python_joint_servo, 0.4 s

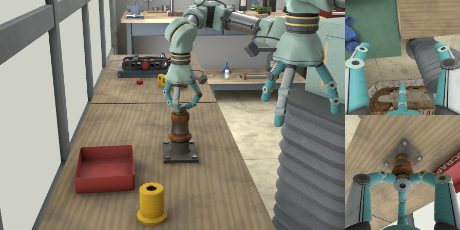R joints 117 69 -117 121 -114 100 -150, 394 -361 1002, 0 0 -100, 98 -20 0, 30, tips 0 -23 131, 20 12 132, -20 11 132. L joints 115 36 -86 109 -109 126 -59, 422 151 1173, 0 0 -100, 0 -100 0, 142, tips 0 82 147, 71 -41 147, -71 -41 147. Torso joints 386. Base. Camera 1002 746 1448, -44 -83 -34, -89 46 0
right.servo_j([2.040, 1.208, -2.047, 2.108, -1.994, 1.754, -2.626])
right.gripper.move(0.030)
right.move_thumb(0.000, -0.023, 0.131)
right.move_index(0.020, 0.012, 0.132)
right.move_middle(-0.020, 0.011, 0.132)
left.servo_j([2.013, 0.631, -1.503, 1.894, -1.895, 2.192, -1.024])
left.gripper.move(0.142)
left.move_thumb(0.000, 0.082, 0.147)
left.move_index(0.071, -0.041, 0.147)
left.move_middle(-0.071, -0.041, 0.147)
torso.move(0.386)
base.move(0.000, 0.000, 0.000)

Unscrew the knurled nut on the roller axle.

right.servo_j([2.023, 1.212, -2.018, 2.106, -2.001, 1.775, -2.377])
right.gripper.move(0.033)
right.move_thumb(0.000, -0.026, 0.132)
right.move_index(0.022, 0.012, 0.133)
right.move_middle(-0.022, 0.012, 0.132)
